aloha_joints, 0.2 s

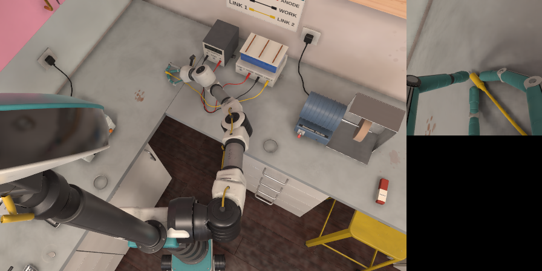R joints 71 13 -111 37 -8 26 -89, 835 64 920, 47 68 -56, -33 -45 -83, 18, tips 0 -15 199, 13 8 199, -13 7 199. Torso joints 452. Base. Camera -95 -224 2282, 38 7 -92, 0 -100 -8
[1.240, 0.231, -1.935, 0.638, -0.138, 0.460, -1.558, 0.10, 0.000, -0.015, 0.199, 0.013, 0.008, 0.199, -0.013, 0.007, 0.199, 0.452, 0.000, 0.000, 0.000]

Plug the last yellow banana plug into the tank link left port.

[1.225, 0.213, -1.930, 0.604, -0.131, 0.467, -1.572, 0.10, 0.000, -0.016, 0.199, 0.013, 0.008, 0.199, -0.014, 0.008, 0.199, 0.452, 0.000, 0.000, 0.000]
